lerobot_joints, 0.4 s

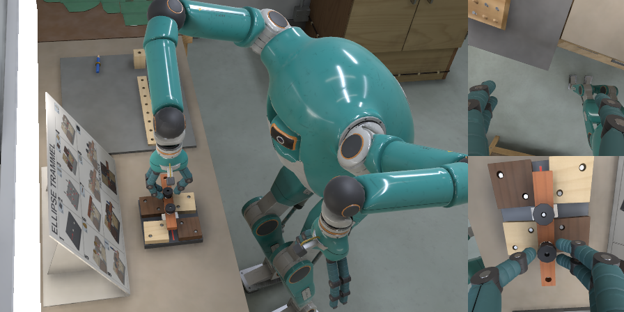R joints 139 37 -103 90 117 -71 91, 489 29 71, -1 0 -100, 95 -30 -1, 26, tips 0 -22 146, 12 21 147, -12 21 147. L joints 68 132 -30 106 -53 95 -78, 353 463 238, 0 0 -100, 0 -100 0, 126, tips 0 75 145, 12 -74 147, -12 -74 147. Torso joints 376. Base. Camera 929 986 1339, -37 -57 -73, -89 46 9
{"right_j1.pos": 139.3, "right_j2.pos": 36.6, "right_j3.pos": -102.7, "right_j4.pos": 89.6, "right_j5.pos": 116.6, "right_j6.pos": -71.0, "right_j7.pos": 91.2, "right_grip.pos": 20, "right_thumb_x.pos": 0.0, "right_thumb_y.pos": -21.9, "right_thumb_z.pos": 145.9, "right_index_x.pos": 11.5, "right_index_y.pos": 20.9, "right_index_z.pos": 146.6, "right_middle_x.pos": -11.5, "right_middle_y.pos": 21.0, "right_middle_z.pos": 146.9, "left_j1.pos": 68.0, "left_j2.pos": 132.4, "left_j3.pos": -30.2, "left_j4.pos": 106.4, "left_j5.pos": -52.8, "left_j6.pos": 94.9, "left_j7.pos": -77.6, "left_grip.pos": 100, "left_thumb_x.pos": 0.0, "left_thumb_y.pos": 75.1, "left_thumb_z.pos": 145.5, "left_index_x.pos": 11.5, "left_index_y.pos": -74.1, "left_index_z.pos": 146.6, "left_middle_x.pos": -11.5, "left_middle_y.pos": -74.1, "left_middle_z.pos": 146.5, "t1.pos": 375.7, "forward.pos": 0.0, "left.pos": 0.0, "turn_left.pos": 0.0}

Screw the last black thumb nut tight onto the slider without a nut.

{"right_j1.pos": 135.3, "right_j2.pos": 37.4, "right_j3.pos": -96.4, "right_j4.pos": 89.6, "right_j5.pos": 111.9, "right_j6.pos": -75.9, "right_j7.pos": 39.8, "right_grip.pos": 21, "right_thumb_x.pos": 0.0, "right_thumb_y.pos": -22.0, "right_thumb_z.pos": 145.8, "right_index_x.pos": 11.5, "right_index_y.pos": 21.2, "right_index_z.pos": 146.5, "right_middle_x.pos": -11.5, "right_middle_y.pos": 20.3, "right_middle_z.pos": 146.7, "left_j1.pos": 68.1, "left_j2.pos": 132.5, "left_j3.pos": -29.9, "left_j4.pos": 106.3, "left_j5.pos": -52.7, "left_j6.pos": 95.1, "left_j7.pos": -77.6, "left_grip.pos": 100, "left_thumb_x.pos": 0.0, "left_thumb_y.pos": 75.1, "left_thumb_z.pos": 145.5, "left_index_x.pos": 11.5, "left_index_y.pos": -74.1, "left_index_z.pos": 146.5, "left_middle_x.pos": -11.5, "left_middle_y.pos": -74.1, "left_middle_z.pos": 146.5, "t1.pos": 374.4, "forward.pos": -0.1, "left.pos": -0.1, "turn_left.pos": 0.0}
